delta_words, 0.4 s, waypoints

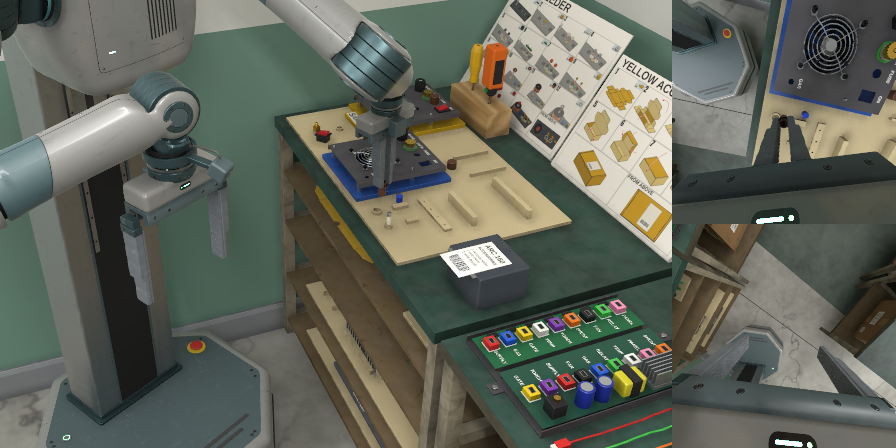R -208 728 938, 0 100 0, -64 0 -77, 128. L 111 943 1541, 0 100 0, 73 0 69, 15. Base. Camera 1027, 1 57 82, 100 -1 0

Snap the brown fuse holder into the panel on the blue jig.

R right 1 away 1 tipaway 0 L right 72 up 22 away 134 tipaway 0 close 14
